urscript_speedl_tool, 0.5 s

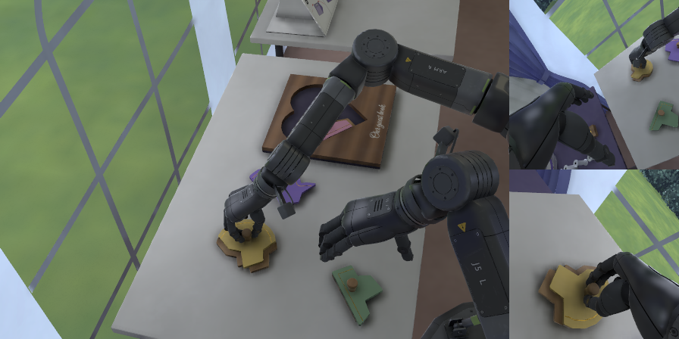R -118 1072 797, 0 100 0, -99 0 -12, 13, tips 15 31 125, 24 60 126, 6 57 125, -10 40 66, -21 40 59. L 101 762 528, 0 100 0, 96 0 -27, 96, tips 15 12 123, 21 -106 124, 4 -106 125, -13 -107 122, -28 -104 102. Base. Camera 1905, -7 73 68, 100 9 0

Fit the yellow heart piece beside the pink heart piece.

speedl(in_tool([0.002, 0.002, -0.072, 0.00, 0.00, 0.00]), a=5) # right
rq_move(255) # right
set_thumb([0.000, 0.018, -0.003]) # right
set_index([0.000, -0.013, -0.002]) # right
set_middle([0.000, 0.002, -0.001]) # right
set_ring([0.000, 0.000, -0.006]) # right
set_little([0.001, 0.000, -0.003]) # right
speedl(in_tool([0.000, 0.000, 0.000, 0.00, 0.00, 0.00]), a=5) # left
rq_move(0) # left
set_thumb([0.000, 0.000, 0.000]) # left
set_index([0.000, 0.000, 0.000]) # left
set_middle([0.000, 0.000, 0.000]) # left
set_ring([0.000, 0.000, 0.000]) # left
set_little([0.000, 0.000, 0.000]) # left
set_base([0.000, 0.000, 0.000])
